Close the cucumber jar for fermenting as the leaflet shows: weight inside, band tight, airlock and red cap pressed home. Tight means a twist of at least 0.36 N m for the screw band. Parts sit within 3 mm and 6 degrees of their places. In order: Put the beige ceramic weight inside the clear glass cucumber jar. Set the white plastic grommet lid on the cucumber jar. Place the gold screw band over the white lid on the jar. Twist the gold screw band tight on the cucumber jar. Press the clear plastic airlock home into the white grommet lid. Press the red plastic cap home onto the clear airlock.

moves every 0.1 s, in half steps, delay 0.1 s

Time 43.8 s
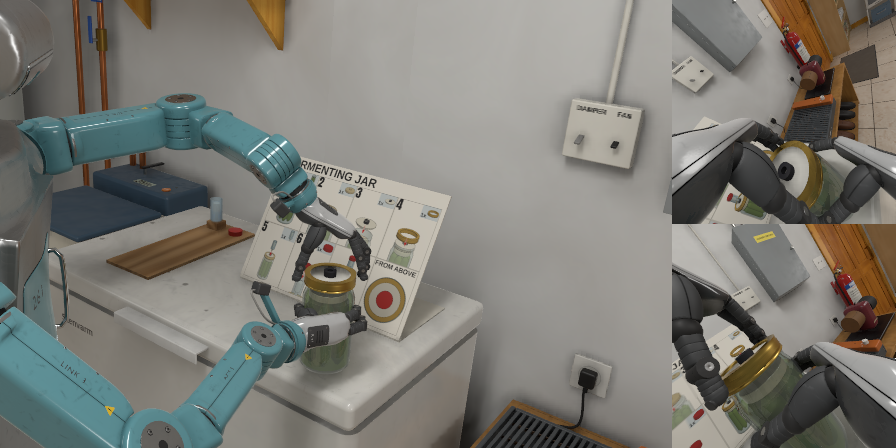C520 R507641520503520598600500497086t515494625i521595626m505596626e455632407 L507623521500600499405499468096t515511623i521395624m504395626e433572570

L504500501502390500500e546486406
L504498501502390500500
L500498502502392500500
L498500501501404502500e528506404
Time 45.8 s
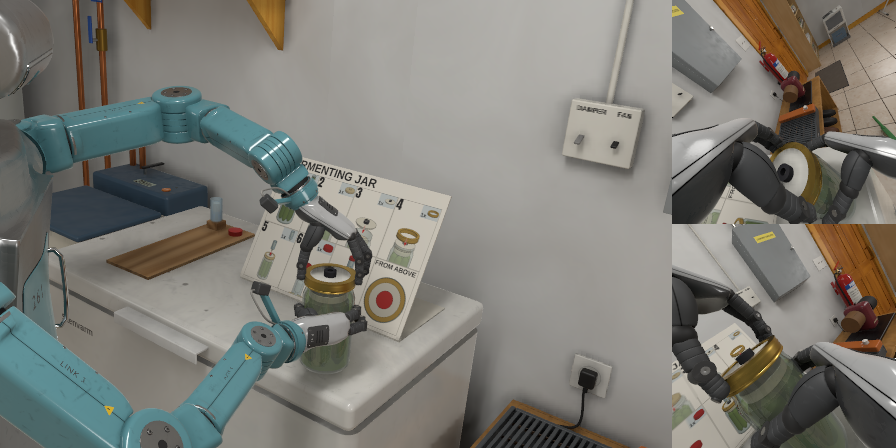C520 R507641520503520598600500497086t515495625i521596626m504597626e455633407 L506623520500600500402500519083t516502625i522405626m505403625e429571575

L501502504498594500500
L501500504500592500500
L501500504500592500500
L501500502498590500500t497481500i499512501m500504500
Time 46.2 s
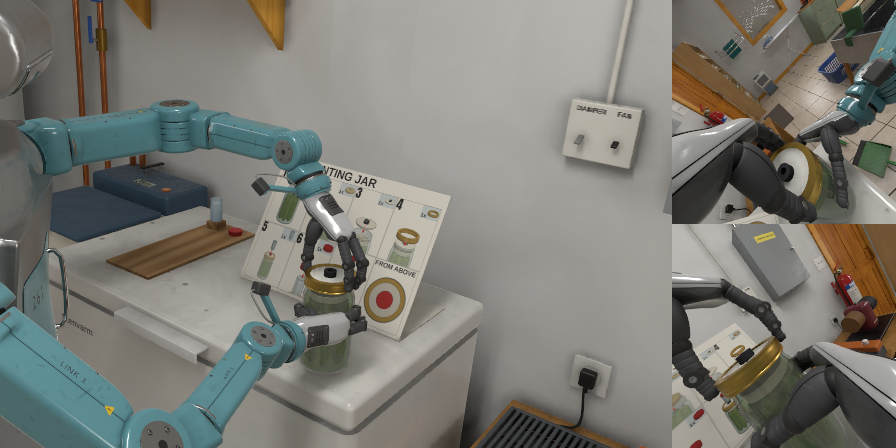C520 R507641520503520598600500497086t515495625i521595626m504597626e455632407 L506623521500600501429499570083t517502625i522405625m505403625e429576576

L501500502498586500500
L501500502498572500500
L502500500498542500500
hold
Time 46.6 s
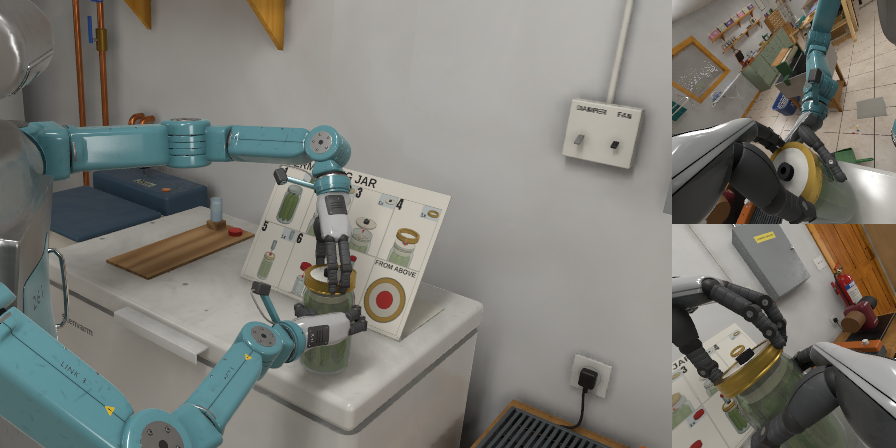C520 R507641520503520598600500497086t515495625i521595626m504597626e455632407 L506623521500600499477501597083t517501624i522404625m505403625e436582566

hold
Lt497484501i499511501
L504500499500498500500t499493501i499505501m500502500
Lt500501500i500499500m500499500
L504500501500494500500
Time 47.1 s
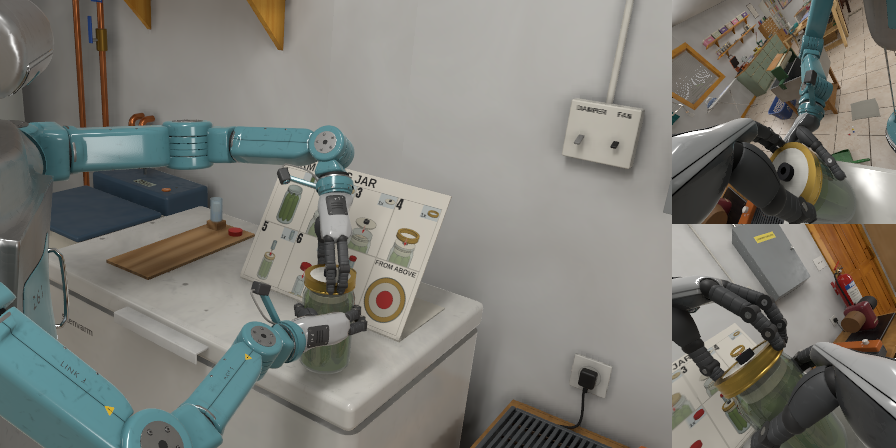C520 R507641520503520598600500497086t515495625i521596626m504597626e455633407 L506623521500600500477500597085t517503624i522404626m505402625e437582566

L502500500500468500500t500501500i500498500m500498500
L502500499500440500500t500501500i500498500m500497500
L500500498500422500500t500503500i500496500m500496500
L500500498500414500500t499507499i500494499m500493500
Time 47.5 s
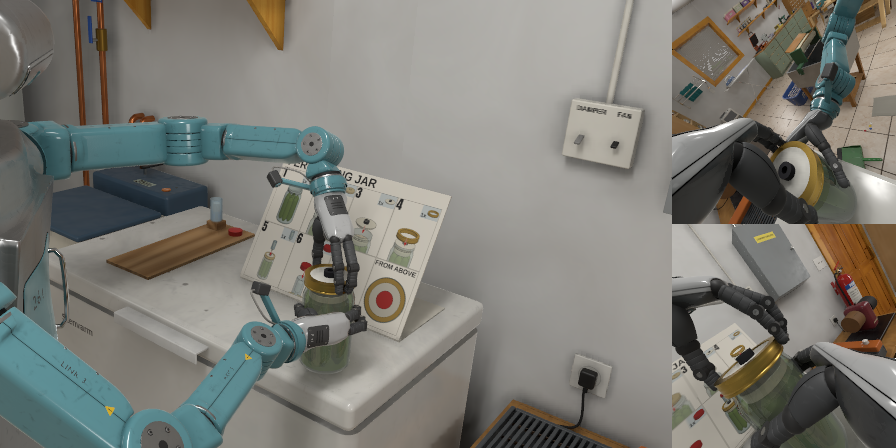C520 R507641520503520598600500497086t515495625i521595626m504597626e455633407 L506623521500600501444499583091t517505624i522400625m505399625e432581573

L500500498500410500500i499495499m499495500
L500500498498408500500m499498500
L502500499498406500500e500482498
L502500499500402500500
